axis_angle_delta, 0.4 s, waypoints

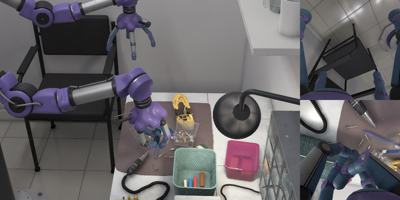R 733 -472 120, 21 -1 -98, 63 76 13, 0, tips 0 -8 170, -26 0 113, 4 8 178, -22 -1 179. L 736 258 130, 0 0 -100, 0 -100 0, 195, tips 0 110 179, 110 0 179, 0 -110 179, -110 0 179. Camera 533 -1718 1186, 12 81 -57, 99 -16 -2

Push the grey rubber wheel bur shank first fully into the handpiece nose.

right position: 0.0 0.0 0.0; rotation: -0.36 -0.17 0.92 0.1; gripper: 12.4; thumb: 0.0 -7.4 1.6; index: 13.5 0.0 6.6; middle: -0.3 7.5 0.9; ring: -10.2 0.1 -0.6
left position: 0.0 0.0 0.0
